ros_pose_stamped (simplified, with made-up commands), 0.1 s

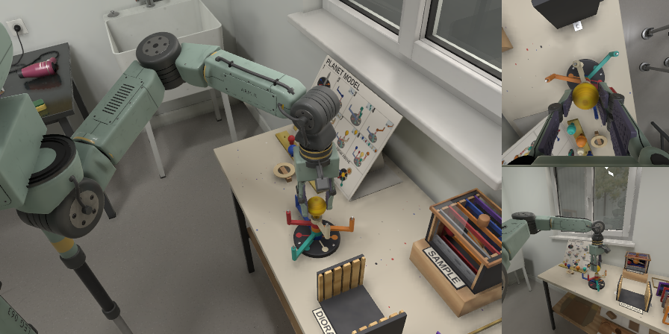R 708 16 128, 0 0 -100, -99 14 0, 41. Base. Camera 523 -578 801, 7 75 -66, 98 -19 -11
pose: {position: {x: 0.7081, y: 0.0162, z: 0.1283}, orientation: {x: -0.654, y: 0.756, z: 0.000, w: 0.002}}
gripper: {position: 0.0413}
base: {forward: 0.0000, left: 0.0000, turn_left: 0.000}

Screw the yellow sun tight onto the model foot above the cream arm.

pose: {position: {x: 0.7091, y: 0.0164, z: 0.1284}, orientation: {x: -0.456, y: 0.890, z: 0.000, w: 0.002}}
gripper: {position: 0.0326}
base: {forward: 0.0000, left: -0.0002, turn_left: 0.000}
